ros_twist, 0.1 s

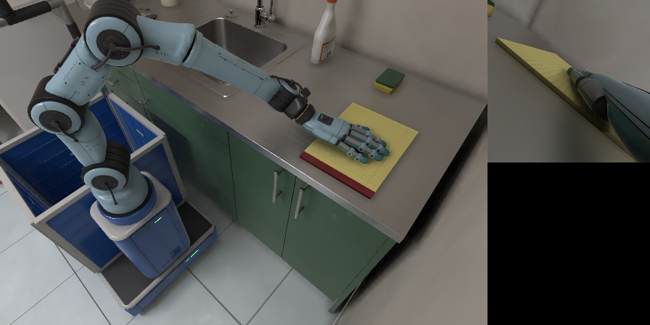R 764 508 853, 38 10 -92, 89 23 40, 36, tips 64 124 90, 32 172 114, 5 184 120, -22 173 115, -48 145 103. Camera 955 -101 1524, -45 44 -77, 73 68 -3

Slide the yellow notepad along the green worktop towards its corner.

twist: {linear: {x: -0.001, y: 0.001, z: 0.000}, angular: {x: 0.00, y: 0.00, z: 0.00}}
gripper: {position: 0.021}
thumb: {thumb_x: 0.000, thumb_y: 0.000, thumb_z: 0.000}
index: {index_x: 0.000, index_y: 0.000, index_z: 0.000}
middle: {middle_x: 0.004, middle_y: -0.010, middle_z: 0.001}
ring: {ring_x: 0.000, ring_y: 0.000, ring_z: 0.000}
little: {little_x: 0.000, little_y: 0.000, little_z: 0.000}
